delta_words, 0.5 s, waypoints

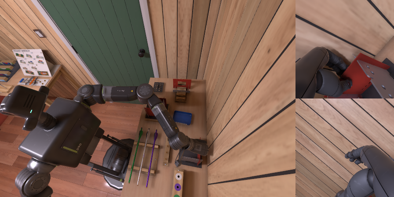R -217 530 -73, 49 -11 87, 84 -19 -50, 96, tips 15 -12 123, 21 106 124, 4 106 125, -13 107 122, -28 104 102. L 153 874 189, 17 96 22, -93 8 35, 2, tips 15 -37 124, 24 -55 125, 7 -53 126, -10 -43 56, -22 -42 50. Base. Camera 981, -15 82 55, 98 17 0

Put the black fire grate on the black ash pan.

R right 0 tipaway 0 L left 4 up 57 away 11 open 24t500511500i500487500m500485500r500502508l500502506 B500500500
